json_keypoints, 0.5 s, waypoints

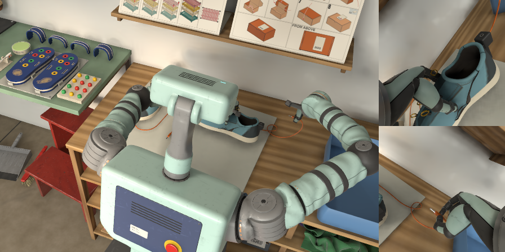R 674 -207 177, 0 24 -97, 100 -2 0, 0, tips 15 32 91, 16 46 91, 5 37 53. L 639 31 109, 0 0 -100, -99 11 0, 61, tips 14 -5 105, 17 -80 107, 4 -79 105. Base. Camera -447 -247 1123, 66 28 -70, 43 -90 5
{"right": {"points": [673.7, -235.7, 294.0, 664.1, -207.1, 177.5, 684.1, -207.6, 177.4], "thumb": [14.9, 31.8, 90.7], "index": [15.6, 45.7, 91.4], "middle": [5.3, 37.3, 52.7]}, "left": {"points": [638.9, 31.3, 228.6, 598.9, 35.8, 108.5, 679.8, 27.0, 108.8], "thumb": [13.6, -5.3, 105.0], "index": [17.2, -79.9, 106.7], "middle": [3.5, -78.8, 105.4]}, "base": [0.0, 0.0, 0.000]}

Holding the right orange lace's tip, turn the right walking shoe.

{"right": {"points": [673.5, -235.5, 294.1, 664.0, -207.1, 177.4, 684.0, -207.6, 177.4], "thumb": [16.9, 45.2, 84.0], "index": [19.9, 30.5, 78.6], "middle": [5.3, 37.4, 52.7]}, "left": {"points": [615.2, 17.5, 237.4, 586.1, 33.1, 117.4, 645.0, 2.4, 117.5], "thumb": [14.3, -30.8, 101.2], "index": [17.1, -68.2, 107.9], "middle": [3.6, -66.1, 104.4]}, "base": [-0.1, 0.1, 0.000]}
